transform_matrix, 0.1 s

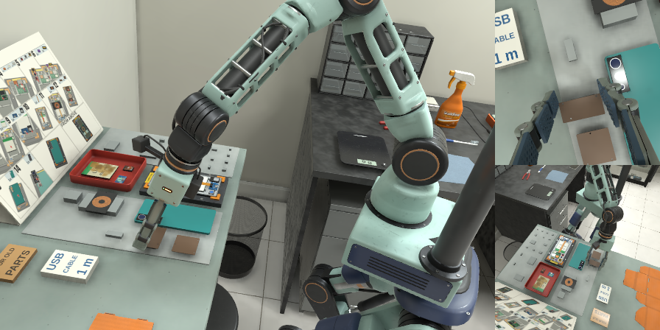R 459 357 863, 33 12 -94, 35 -94 0, 59. Base. Camera 52 847 1444, 33 -77 -55, -88 -46 11
matrix: 0.878 0.351 0.325 0.459 0.330 -0.936 0.119 0.357 0.347 0.003 -0.938 0.863; gripper: 0.059
base: 0.000 0.000 0.000

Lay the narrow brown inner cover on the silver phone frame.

matrix: 0.879 0.350 0.325 0.459 0.329 -0.937 0.118 0.357 0.346 0.003 -0.938 0.868; gripper: 0.048
